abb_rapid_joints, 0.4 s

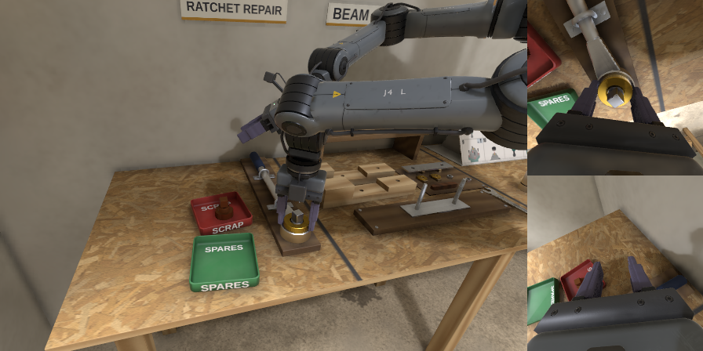R joints 85 35 -105 85 -31 -43 -54, 730 -196 178, 82 -6 -57, -7 -100 0, 46. L joints 69 -8 -55 24 -83 -42 -173, 596 17 60, 0 0 -100, -96 27 0, 58. Torso joints 435. Base. Camera 667 515 443, 1 -88 -48, -100 -3 4
T_ROB_R: MoveAbsJ [85.4,34.8,-105.3,84.8,-30.5,-43.2,-53.7], vmax, fine, tool0;
T_ROB_R: g_MoveTo 45.7;
T_ROB_L: MoveAbsJ [68.6,-8.0,-54.7,24.0,-82.7,-42.4,-173.5], vmax, fine, tool0;
T_ROB_L: g_MoveTo 57.9;
Set_torso [435.3];
Set_base [0.0,0.0,0.0];

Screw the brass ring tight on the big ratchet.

T_ROB_R: MoveAbsJ [85.4,34.9,-105.3,84.9,-30.6,-43.2,-53.7], vmax, fine, tool0;
T_ROB_L: MoveAbsJ [71.1,-7.8,-65.7,24.6,-82.4,-31.5,-173.3], vmax, fine, tool0;
T_ROB_L: g_MoveTo 46.2;
Set_base [0.1,-0.2,0.0];
